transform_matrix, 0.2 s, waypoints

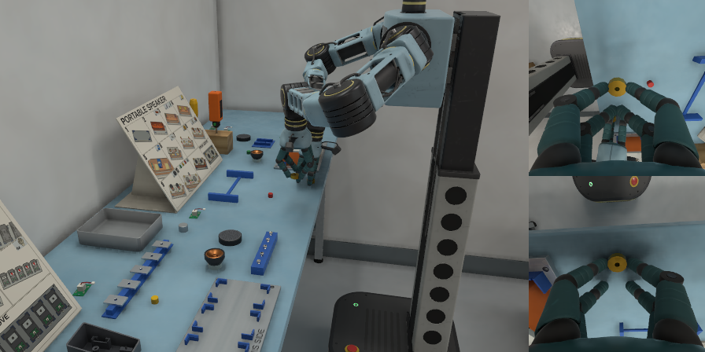R 327 18 18, 14 -1 -99, 4 100 0, 24, tips 19 -19 131, 19 21 131, -19 21 131, -19 -20 131. L 331 182 106, -1 -14 -99, 100 -5 0, 20, tips 19 18 131, 19 -18 131, -19 -6 130, -19 6 130. Base. Camera 137 1385 597, 21 -90 -39, -97 -23 -1
right matrix: -0.990 0.037 0.138 0.327 0.036 0.999 -0.008 0.018 -0.138 -0.003 -0.990 0.018; gripper: 0.024; thumb: 0.019 -0.019 0.131; index: 0.019 0.021 0.131; middle: -0.019 0.021 0.131; ring: -0.019 -0.020 0.131
left matrix: 0.048 0.999 -0.007 0.331 0.990 -0.048 -0.135 0.182 -0.135 -0.001 -0.991 0.106; gripper: 0.020; thumb: 0.019 0.018 0.131; index: 0.019 -0.018 0.131; middle: -0.019 -0.006 0.130; ring: -0.019 0.006 0.130
base: 0.000 0.000 0.000

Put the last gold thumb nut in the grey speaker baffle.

right matrix: -0.990 0.037 0.139 0.327 0.036 0.999 -0.008 0.019 -0.139 -0.003 -0.990 0.018; gripper: 0.017; thumb: 0.019 -0.014 0.131; index: 0.019 0.017 0.131; middle: -0.019 0.017 0.131; ring: -0.019 -0.016 0.131
left matrix: 0.048 0.999 -0.007 0.331 0.990 -0.048 -0.134 0.182 -0.134 -0.001 -0.991 0.106; gripper: 0.005; thumb: 0.019 0.013 0.129; index: 0.019 -0.009 0.128; middle: -0.019 0.002 0.127; ring: -0.019 -0.001 0.127
